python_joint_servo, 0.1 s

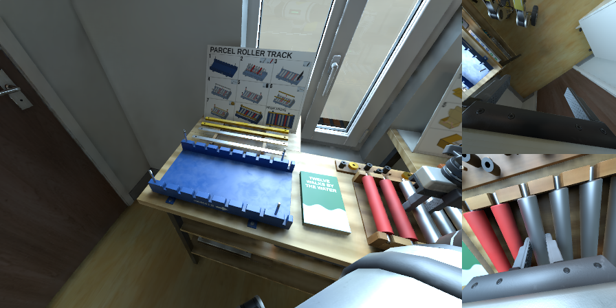R joints 94 132 -105 115 -98 81 24, 135 -553 42, 0 0 -100, -64 -77 0, 27. L joints 152 62 -123 102 -59 108 -143, 360 329 340, 0 0 -100, 0 100 0, 110. Torso joints 414. Base. Head -23 44. Camera 116 -32 442, 67 -28 -69, -39 -92 0
right.servo_j([1.644, 2.299, -1.825, 2.011, -1.702, 1.414, 0.427])
right.gripper.move(0.027)
left.servo_j([2.654, 1.080, -2.142, 1.773, -1.031, 1.885, -2.504])
left.gripper.move(0.110)
torso.move(0.414)
base.move(0.000, 0.000, 0.000)
head.move(-0.400, 0.760)

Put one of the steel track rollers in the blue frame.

right.servo_j([1.616, 2.305, -1.687, 2.042, -1.636, 1.516, 0.439])
right.gripper.move(0.000)
left.servo_j([2.657, 1.073, -2.139, 1.760, -1.025, 1.894, -2.507])
torso.move(0.410)
base.move(0.000, 0.000, 0.001)
head.move(-0.399, 0.760)
